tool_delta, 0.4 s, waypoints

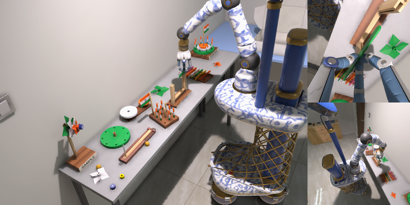R 100 912 1566, -1 100 1, -83 -1 56, 0, tips 0 -9 146, 5 4 145, -5 4 145. Base. Camera 1106, -6 59 81, 99 11 0

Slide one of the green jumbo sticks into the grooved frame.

R545508508500501498536t500527481i469482470m531481468 B500500500
